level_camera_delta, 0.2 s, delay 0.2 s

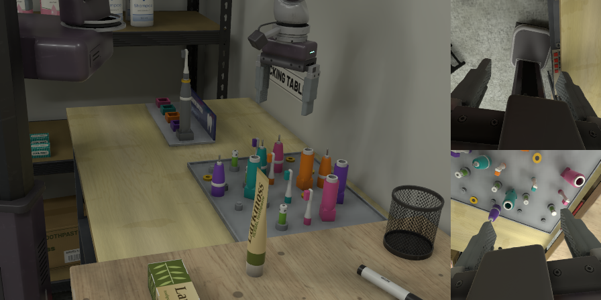R 130 322 1015, 0 100 1, 80 1 -61, 94. L -539 222 1411, 0 100 0, 100 0 -5, 94. Base. Camera 549, 2 39 92, 100 -5 0

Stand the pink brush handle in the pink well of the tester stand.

R552554467500533499458 L500500500 B500500500
